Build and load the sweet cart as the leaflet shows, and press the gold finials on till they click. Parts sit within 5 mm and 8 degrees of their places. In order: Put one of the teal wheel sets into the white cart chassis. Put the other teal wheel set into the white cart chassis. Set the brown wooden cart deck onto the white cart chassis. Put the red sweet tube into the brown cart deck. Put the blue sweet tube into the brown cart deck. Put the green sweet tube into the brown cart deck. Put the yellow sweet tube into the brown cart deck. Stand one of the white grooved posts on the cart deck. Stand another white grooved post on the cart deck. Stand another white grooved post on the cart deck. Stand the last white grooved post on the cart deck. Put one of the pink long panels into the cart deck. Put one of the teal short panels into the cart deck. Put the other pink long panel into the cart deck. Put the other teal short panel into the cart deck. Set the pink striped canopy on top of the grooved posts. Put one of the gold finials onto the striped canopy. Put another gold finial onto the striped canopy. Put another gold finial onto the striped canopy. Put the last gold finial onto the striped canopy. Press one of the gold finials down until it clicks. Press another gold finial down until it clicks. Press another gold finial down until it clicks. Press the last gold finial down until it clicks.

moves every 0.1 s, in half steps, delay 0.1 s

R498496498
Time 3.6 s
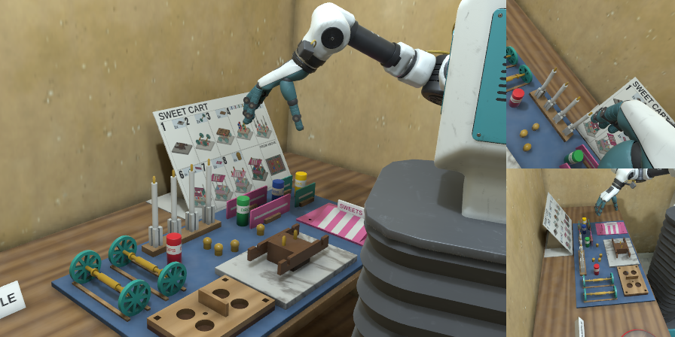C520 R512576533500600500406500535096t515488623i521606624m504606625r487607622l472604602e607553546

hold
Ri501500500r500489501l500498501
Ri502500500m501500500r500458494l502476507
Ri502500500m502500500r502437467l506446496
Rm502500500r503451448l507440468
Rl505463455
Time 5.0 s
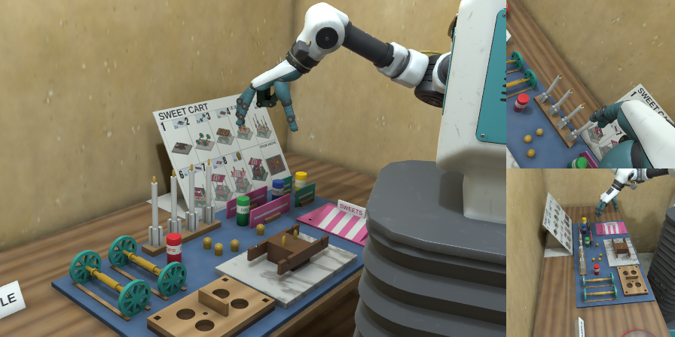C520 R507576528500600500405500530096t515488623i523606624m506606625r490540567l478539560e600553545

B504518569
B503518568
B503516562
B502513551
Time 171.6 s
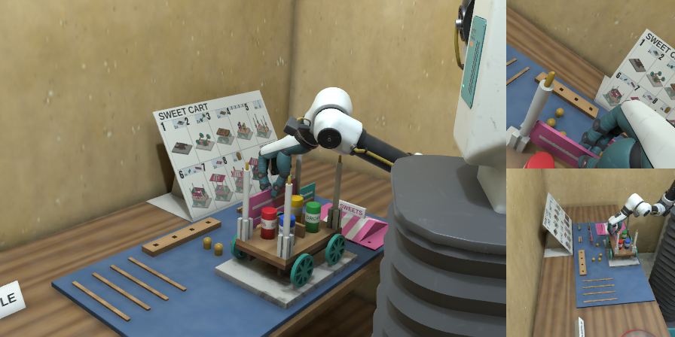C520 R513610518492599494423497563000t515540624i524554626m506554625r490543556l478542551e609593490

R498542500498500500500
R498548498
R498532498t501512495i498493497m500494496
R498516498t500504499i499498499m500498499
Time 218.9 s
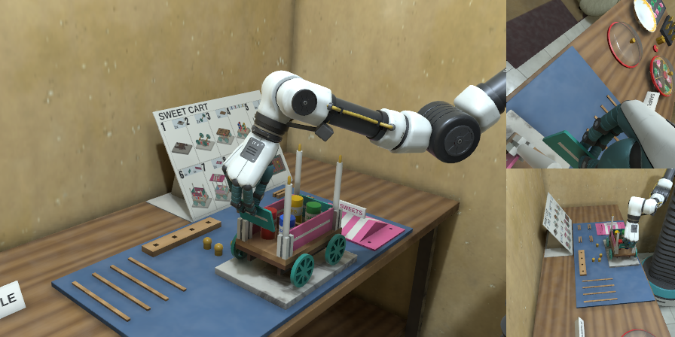C520 R503605487501593536439529426000t515540624i523554625m506554625r490542556l478541551e592567496

hold
R514498511500498498500
R525502521503494496500
R526504523
R518502515
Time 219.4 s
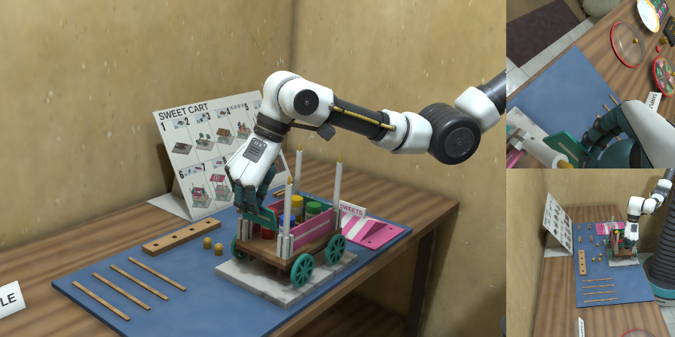C520 R505605489501593537440530426000t515540624i523554625m506554625r490542556l478541551e593569497

R509502506
R504504499
R502506498
R502504498
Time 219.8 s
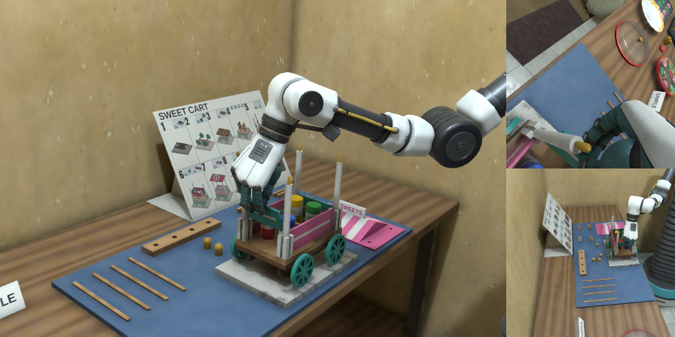C520 R507607491501593537441531425000t515540624i523554625m506554625r490542556l478541551e595571499

R500502498
R498500498500500502500
R502498500490500508500
R509496506481500517500
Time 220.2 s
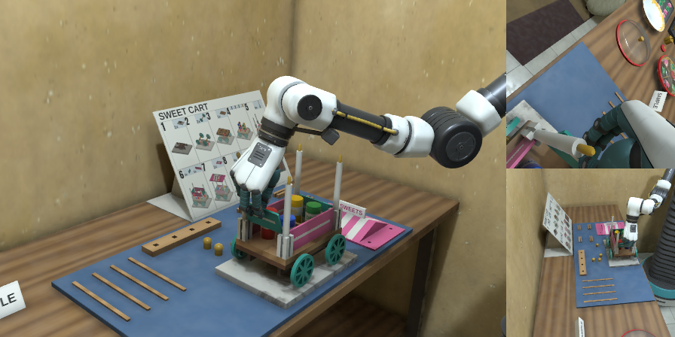C520 R506608491501593537441531425000t515540624i523554625m506554625r490542556l478541551e595571499

R514496513476500522500
R516498513476500522500
R514502511478500518500
R513504508481500515500
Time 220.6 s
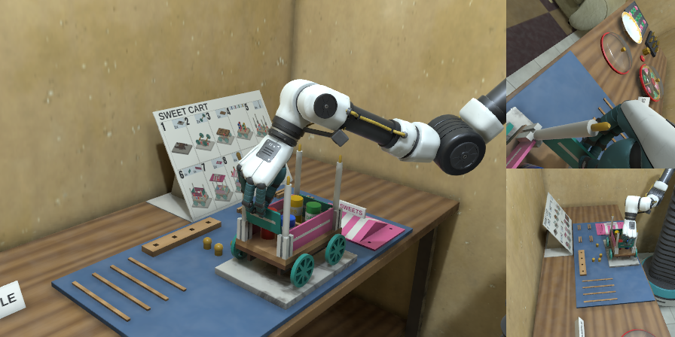C520 R508608492489597524439512422000t515540624i523554625m506554625r490542556l478541551e602578508

hold
R504500503495500503500
hold
hold
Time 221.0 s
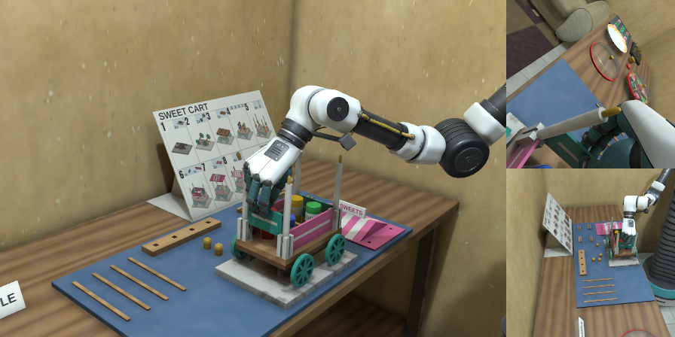C520 R509609493483597515438501421000t515540624i523554625m506554625r490542556l478541551e606581514

Rt500514495i498491497m500493497r500501500
hold
R504496499
hold
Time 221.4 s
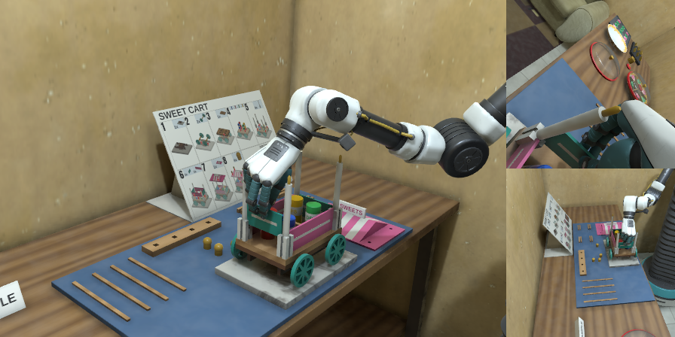C520 R509609493483597515438501421000t514540624i523554625m506554625r490543556l478541551e606581515

R504496499
hold
hold
R504520501499504506500
R504542501498506510500
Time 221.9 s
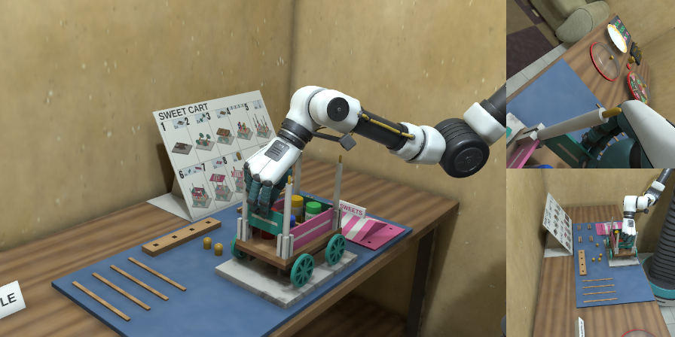C520 R509609493483597515438501421000t514539624i523554625m506554625r490543556l478541551e606581515

R506548501
R504532501499502504500t501511496i499494498m500495498
R502514498t500504499i500498499m500498499
Rt500499500i500501500m500501500
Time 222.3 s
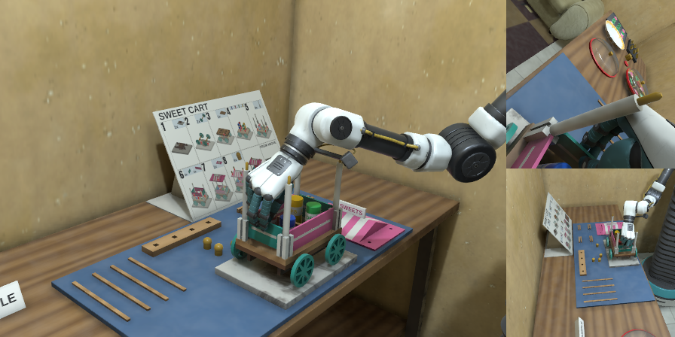C520 R509617494479597515436498423000t514539624i523554625m506554625r490543556l478541551e610584515

Rt500497500i500503500m500503500
Rt500495500i500505500m500505500
Rt500494500i500506500m500506500r500499502l500500503
Rt500497500m500504500r500498506l500499503
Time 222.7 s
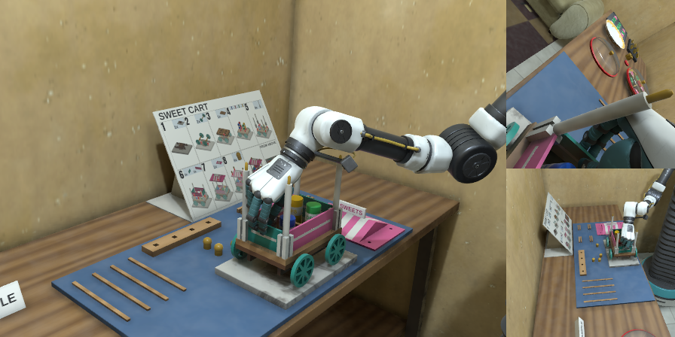C520 R509618494479597515436498423006t514536624i523557625m506557625r490543556l478541551e610584515

Rt501499500r500499504l501498506
Rl500499504
Ri501500500r500500502l500500503
Rl500500502
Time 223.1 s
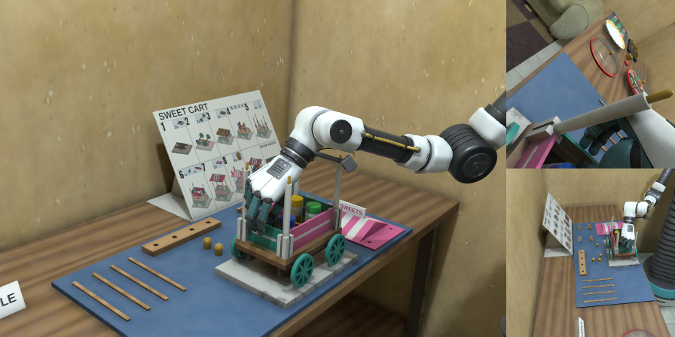C520 R509618494479597515436498423013t515533624i523561626m506561625r490541561l479540556e610584515

Rr500500502
Rr500500502l500500501
Rr500500502l500500501
Rr500500502
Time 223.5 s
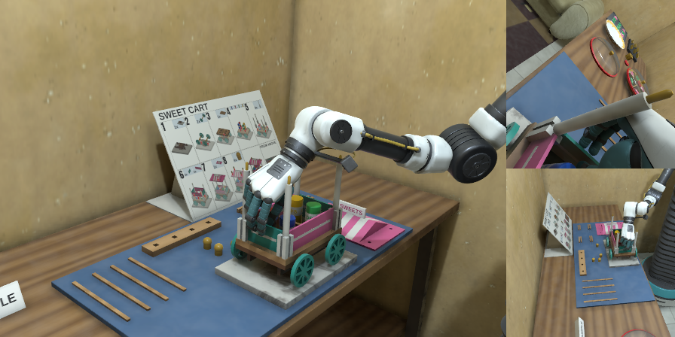C520 R509618494479597515436498423013t515533624i524561626m506561625r490541563l478540558e610584515

hold
Rr500499501
Rl501499501
R502490498
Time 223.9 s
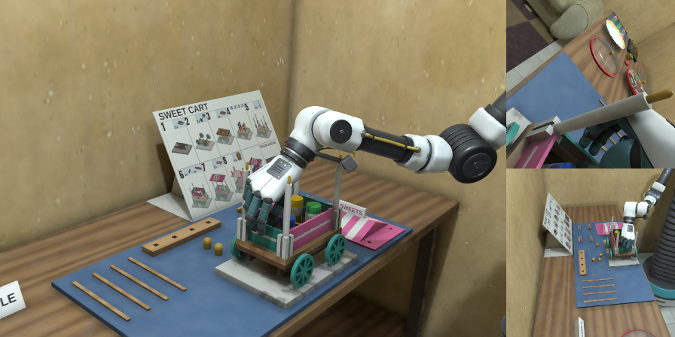C520 R509618494479597515436498423013t515533624i524561626m506561625r490541565l478540559e610584515

R502474498
R502454500
R502440500
R504430501t500493500i500507500m500507500
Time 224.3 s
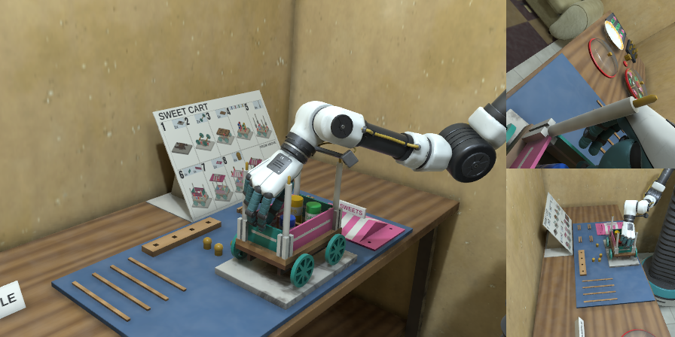C520 R509614494479597515436498423013t515533624i524561626m506561625r490540566l479539560e610583515

R510420502
R520410514498498498500t500494500m500506500
R532408536497496495500
R536416557495494493500
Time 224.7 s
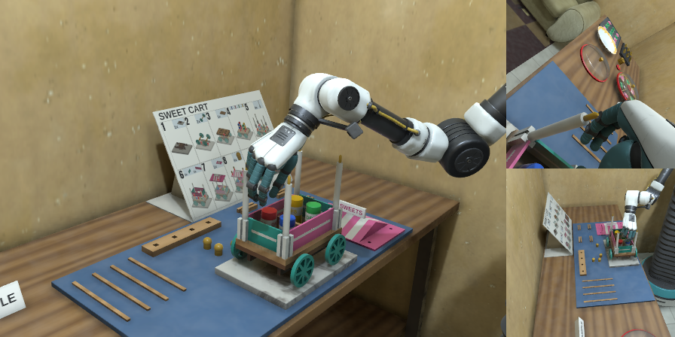C520 R510600495479597514436498423026t515526624i524567626m506568625r490540566l479539560e607581518

R526446570495494493500
R511472563495496493500
R501490537
hold
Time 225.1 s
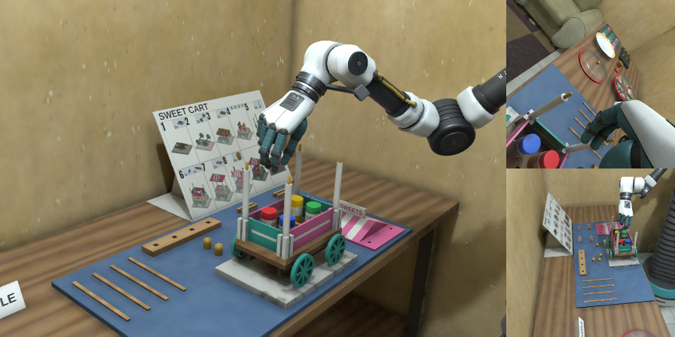C520 R515589507483598511439498421027t515526624i524568626m506568625r490540566l479539560e607575536

hold
hold
R502496498
hold
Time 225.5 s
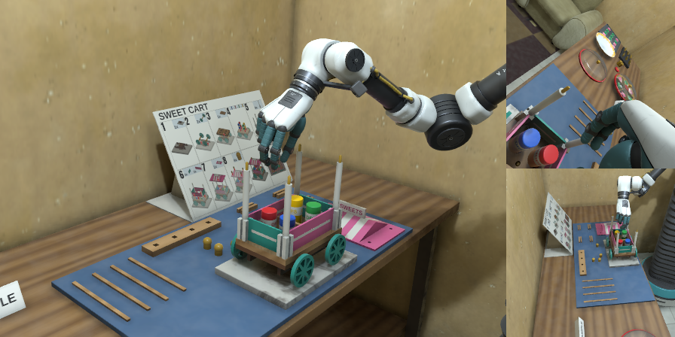C520 R515588508483598510439498421027t515526624i524568626m506568625r490540566l479539560e606574538

B498502497
B493509484
B485519466
B478528451
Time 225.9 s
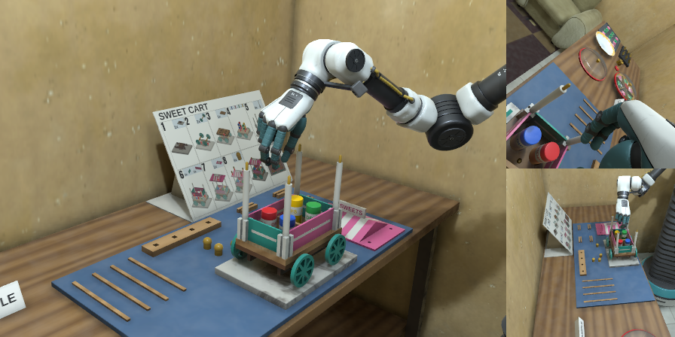C520 R516589511484598510437498422028t515526624i524568626m506569625r490540566l479539560e609574538

B476531447
B479527454
B487517471
hold
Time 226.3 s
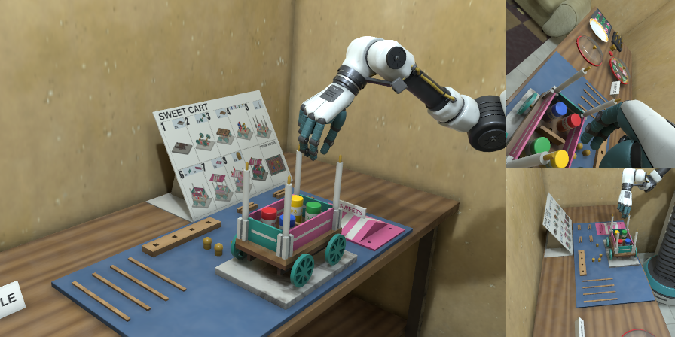C520 R539587522484598513427498431028t515526624i524568626m506568625r490540566l479539560e632574538

hold
hold
hold
hold
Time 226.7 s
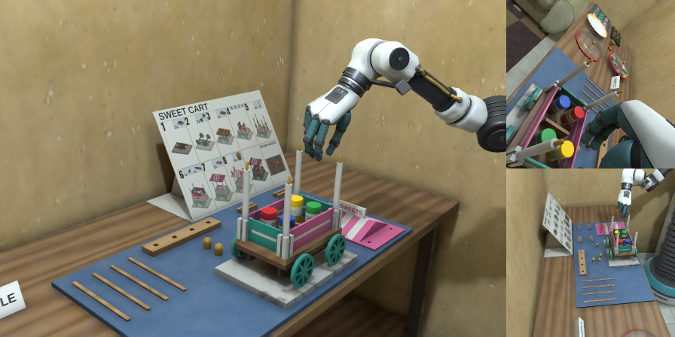C520 R539589525486598513426498433028t515526624i524568626m506569625r490540566l479539560e635574538

hold
hold
hold
hold
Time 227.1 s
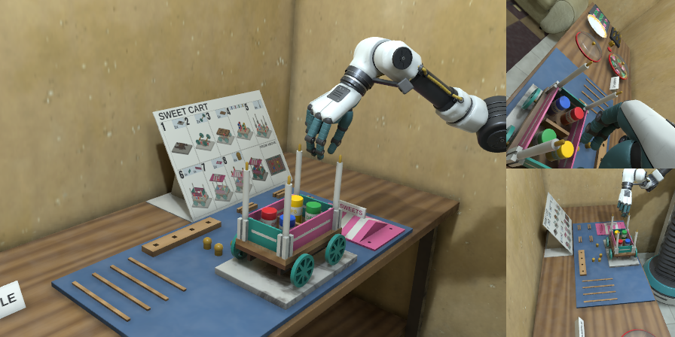C520 R540588524485598513426498433028t515526624i524568626m506569625r490540566l479539560e635574538

hold
hold
R515514517498498498500
R530534538496496497500
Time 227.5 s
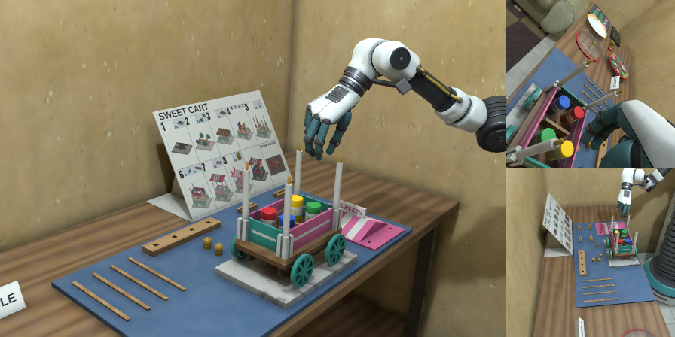C520 R539589525486598513426498433028t515526624i524568626m506568625r490540566l479539560e635574538

R541556563495494493500
R546564571493494493500
R549568578492494490500
R549568576492492490500
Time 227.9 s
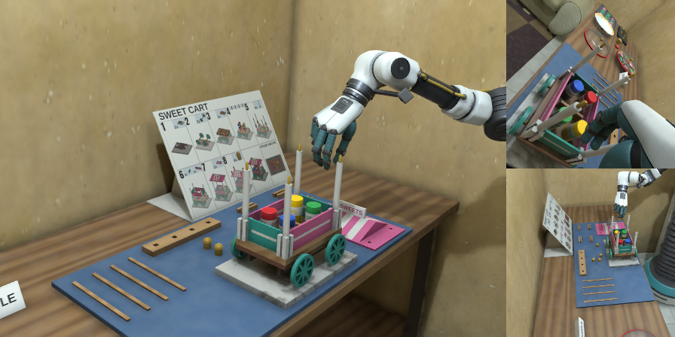C520 R546598535489599510428499430028t515526624i524568626m506569625r490540566l479539560e644570550

R549568576492492490500
R547568574492494490500
R549568576493494493500
R547568574495494493500
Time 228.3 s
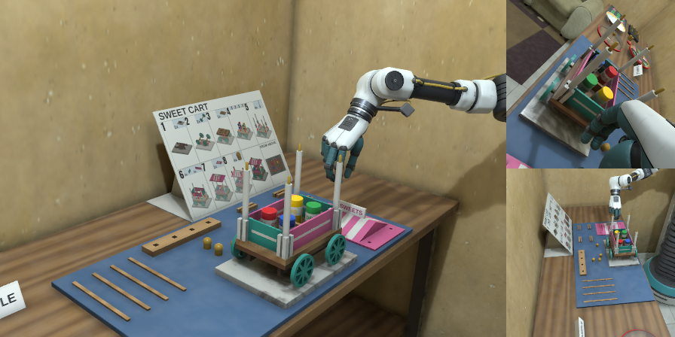C520 R556613550495600503432499427028t515526624i524568626m506569625r490540566l479539560e652563561

R545560567497496493500
R535548551497496495500
R523528531498498498500
hold
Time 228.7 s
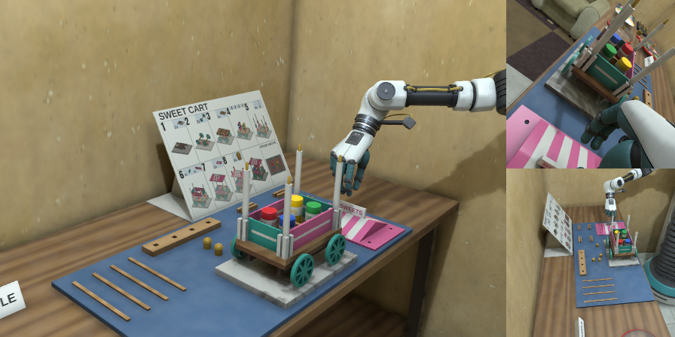C520 R564625564500600500434500425028t515526624i524568626m506569625r490540566l479539560e654560563

hold
hold
hold
R500496498
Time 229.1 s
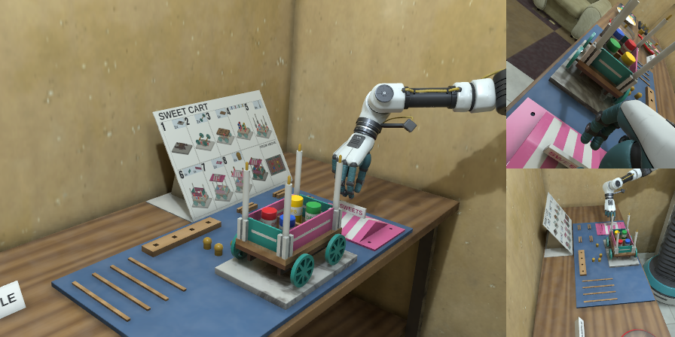C520 R565627565500600500434500425028t515526624i524568626m506569625r490540566l479539560e654560563

R500500498
R503522496
R505546495t500504500i500496500m500496500
R505554495t500505499i499497499m500497499l500500499
R501542496t500503500i500497500m500497500l500501500
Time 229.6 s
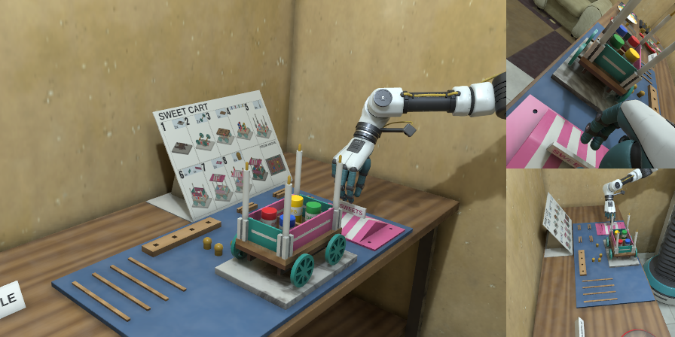C520 R566631565500600500434500425026t515526624i524567626m506568625r490540566l479539560e653563561

R500524498t500506499i499496499m500497499l500500499
Rt500500501i500499500m500499500l500500501
Rt500505499i500497499m500497499r500500499l500500499
Rt500502501i500497501m500496501r500500501l500500501
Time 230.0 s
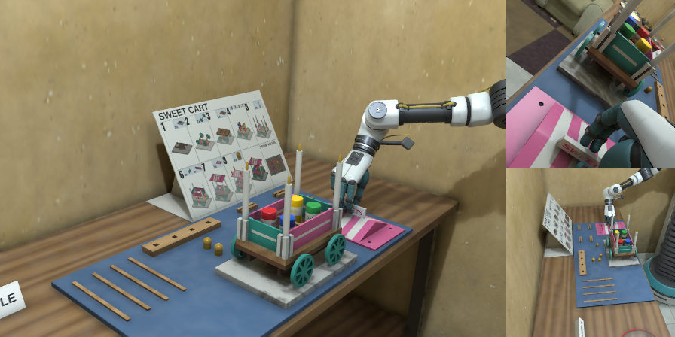C520 R565638565500600500434500425016t515532624i523562625m506564625r490540566l479539559e651566557

Rt500503501r500500501
Rt500502501i500496501m500496501
Rt500505500i500494500m500495500
Rt500506500i500493500m500494500l500500499
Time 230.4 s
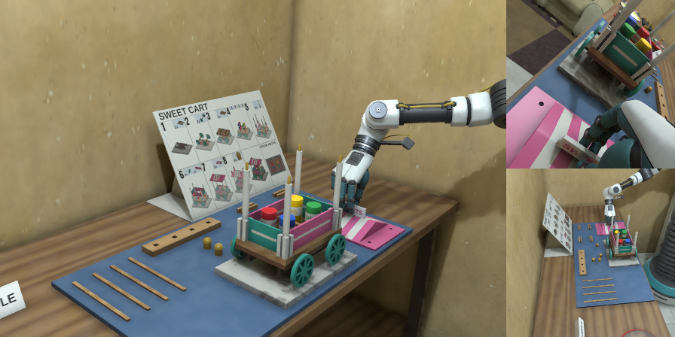C520 R565638565500600500434500425010t515534625i523559626m506560626r490540566l479539560e651566557

Rt500506500i500493500m500494500
Rt500502499i500497499m500499499
Rt501510496i499495497m499497497r500500498
Rt502518493i498492496m499494496r500500497l501500497
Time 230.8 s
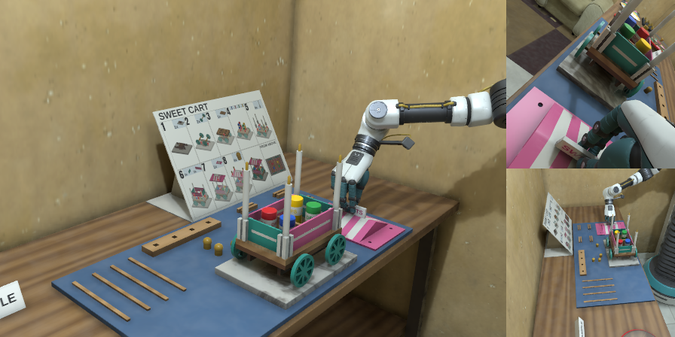C520 R565637565500600500434500425003t515537626i524554627m507555626r490540566l478539559e651566557

Rt502522491i497489495m499491495
Rr500500497
Rt502520492r500500497l501501497
Rm500491496r500500497
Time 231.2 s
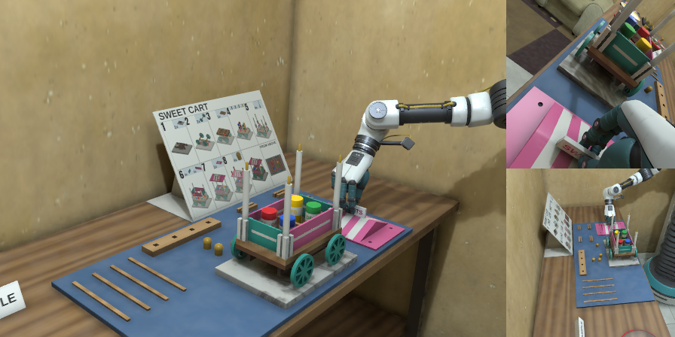C520 R565638565500600500434500425001t515539624i524554626m506555625r490540563l479539557e651566557

Rr500500497l500500498
R501494496r500500497l500500498
hold
hold
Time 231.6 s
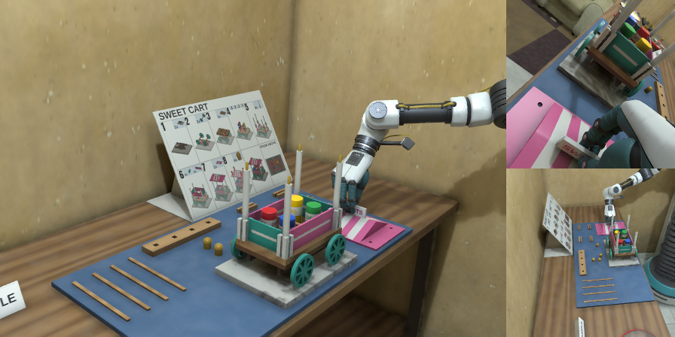C520 R565638565500600500434500425001t515539624i524554626m507555625r491540559l479540554e651566557

Rr499501498l500501499
R502494498
hold
R502486498t503520492r500501499l500501499
R501472496
R494448499500504500500
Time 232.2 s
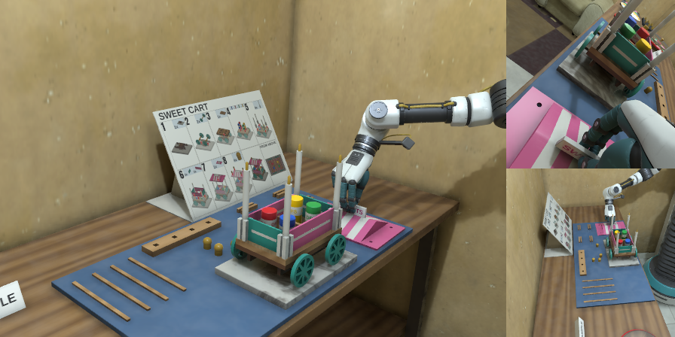C520 R565637565500600500434500425001t515539624i524554626m507555625r490541557l478541552e651566558

R484424501500510500500r500502499
R471406503500516500500
R461396501500518500500
R455390502500520500500
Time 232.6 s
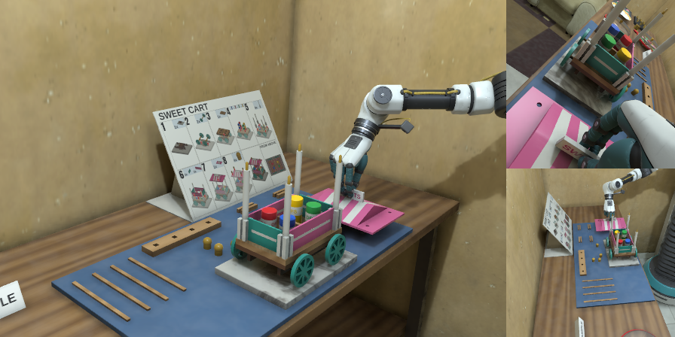C520 R562625565500600500430500429001t515539624i524554626m507555625r490543556l478542551e653561563

R453390500500520500500
R453388500500522500500
R456386496500524500500
R458384494500528500500
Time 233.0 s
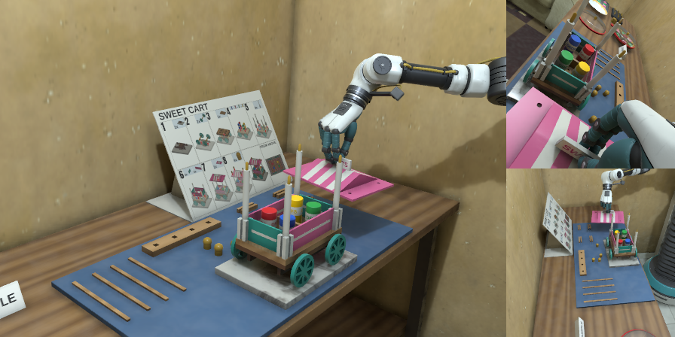C520 R553604565500600500421500439001t515539624i524554626m507555625r490543556l478542551e649554565

R459386488500530500500
R462386483500532500500
R466390477500536500500
R470396474500540500500
